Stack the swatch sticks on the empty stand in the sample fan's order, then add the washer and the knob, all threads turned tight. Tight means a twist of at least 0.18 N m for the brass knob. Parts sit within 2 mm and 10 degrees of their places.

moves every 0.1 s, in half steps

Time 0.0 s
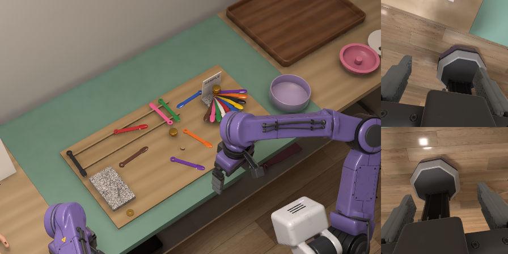C553 R540854471500600500570500572094e621815483 L443871417500600500570500572094e476813340

hold
R500496500 L500496500
R500486500e500486500 L500486500e500486500
R500470500e500470500 L500470500e500470500
R500454500e500454500 L500454500e500454500
R502442499e501446497 L502442499e503446501
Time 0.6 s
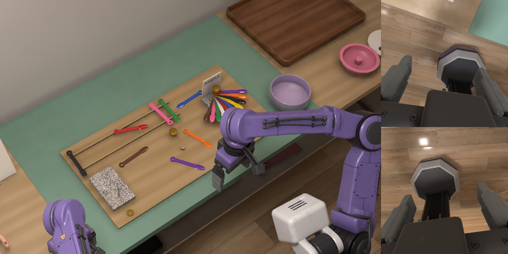C553 R540849471500600500570500572094e621811483 L443867417500600500570500572094e476809340

R502438499e499444496 L500436500e503444501
R500442500e501446497 L500440500e503446501
R500446500e499448498 L500446500e500448500
R500448500e500448500 L500450500e500450500
R500450500e500448500 L500450500e500450500
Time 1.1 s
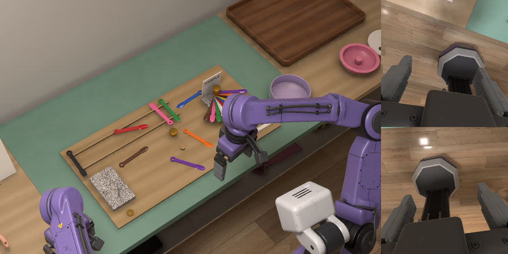C553 R540836471500600500570500572094e621799482 L443854417500600500570500572094e476797340

R500450500e500450500 L500450500e500450500
R500452500e500450500 L500452500e500450500
R500450500e500450500 L500452500e500450500
R500450500e500450500 L500450500e500450500
R500450500e500450500 L502450499e500450500
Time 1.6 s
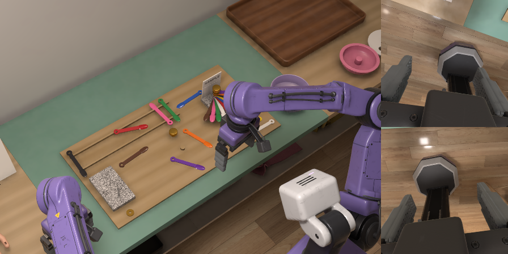C553 R540825471500600500570500572094e621788482 L443843417500600500570500572094e476786340

R500454500e499452503 L502454499e499452498
R500464500e502458506 L500464500e496454498
L500478500
R500492500
hold
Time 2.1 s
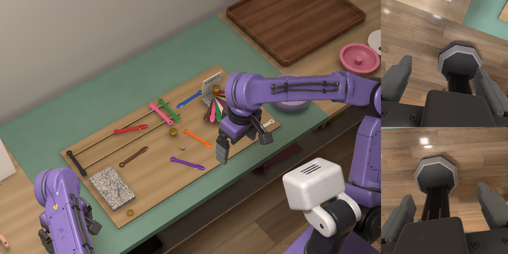C553 R540819471500600500570500572094e621781483 L443836417500600500570500572094e476778340

hold
hold
hold
B502500503
B510500513
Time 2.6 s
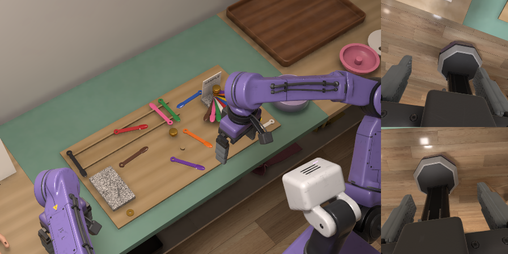C553 R539818471500600500569500572094e621781483 L443836417500600500569500572094e476778340

B522501528
L494504502 B534501545
R488504504 B544502557
L490506500 B551503566
B554504571
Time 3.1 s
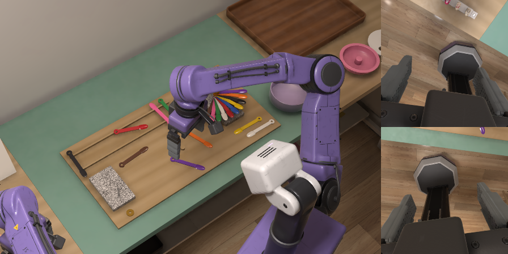C553 R505819474500600500554500584094e588781500 L420836403500600500554500584094e469778334

R498498497 B553503569
B549503562
B541502552
B530501539
B517501522
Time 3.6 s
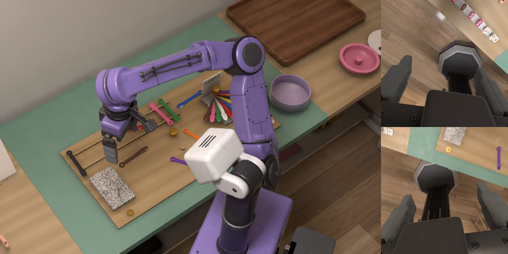C553 R471819471501600500538500592094e543781512 L401837385500600500538500592094e461778325

R512498499 L508494502
R513496501
hold
hold
hold
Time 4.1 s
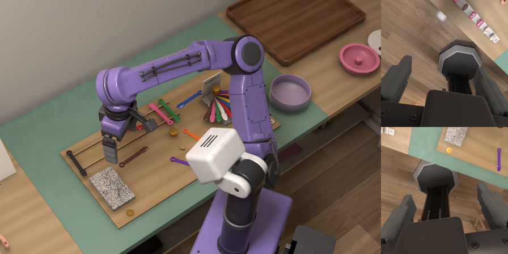C553 R470818471500600500537500593094e540781513 L401836384500600500537500593094e461778325

hold
hold
hold
hold
hold
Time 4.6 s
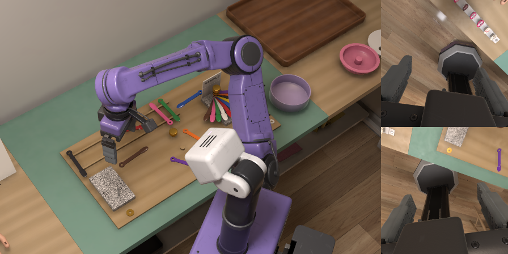C553 R470818470500600500537500593094e540781513 L401836384500600500537500593094e461778325

hold
hold
R501502494497500499500
R503504486492498498500
R502508474483498497500e499502503
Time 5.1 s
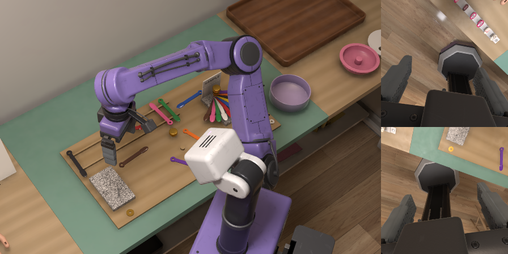C553 R470819470500600498536501593094e540781513 L401836384500600500537500593094e461778325

R503510462475498495500e502504503
R502510450466498497500e503504505
R501508438459498497500e502508506
R499502428450498498500e501508509
R495498419443500498500e500510510
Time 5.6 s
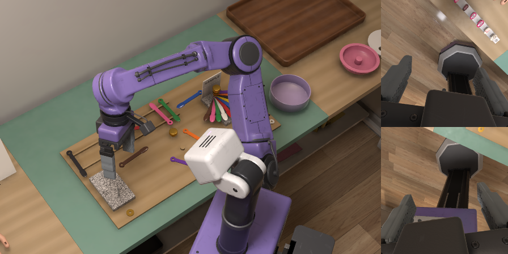C553 R470821457503595469535528589094e540782514 L401836384500600500537500593094e461778325

R487488414437504500500e501512512
R476478412431508502500e501514512
R465464417426514505500e502516513
R450454425424520509500e503518515
R433444439424528514500e504518517
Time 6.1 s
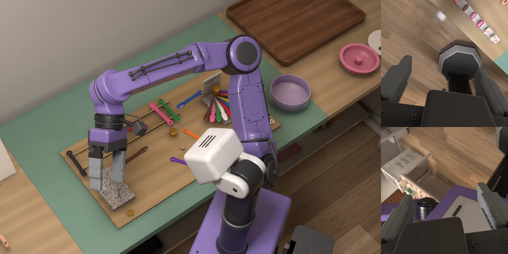C553 R463814438496567426540569560094e540784516 L401836384500600500537500593094e461778325

R417440458425538515500e504520517
R399440485428550516500e507520517
R384446515433560515500e507522517
R370456551443570515500e510522518
R365474589453580513500e511522516
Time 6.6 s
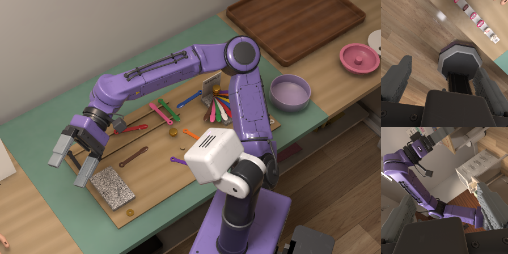C553 R439803439457522413543590502094e541788519 L401836384500600500537500593094e461778325

R364498623464588508500e514520517
R375528653473594499500e514520517
R393560672485596489500e513520515
R419594685493596476500e515520514
R450624691501592463500e515520514
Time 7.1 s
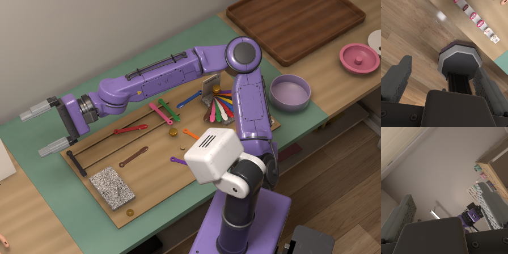C553 R417811469414514451535587465094e543793523 L401836384500600500537500593094e461778325

R483646687506586452500e515520514
R519668672509576440500e511518512
R556680651510568430500e511518512
R584680629510558423500e510516510
R606668611507548419500e508514509
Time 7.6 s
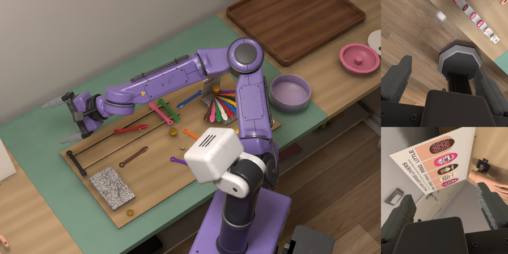C553 R423849508419559507547570446094e546797526 L401836384500600500537500593094e461778325

R618648596503540420500e506512505
R619622583498534423500e506512505
R618598569493526427500e503510505
R615578550489520432500e503510505
R608562530484514438500e502508503
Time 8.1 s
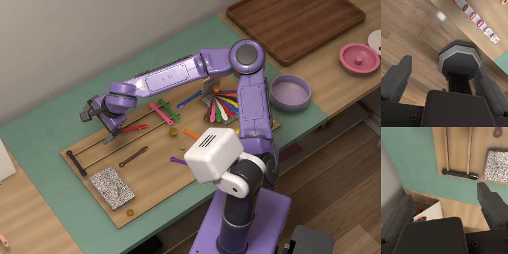C553 R448873523464592517564538433094e548800527 L401836384500600500537500593094e461778325

R600548514481510445500e502508503
R587536503480508453500e499506503
R573526496480504460500e499504503
R560518492483504468500e499506503
R546512493486502476500e498504501
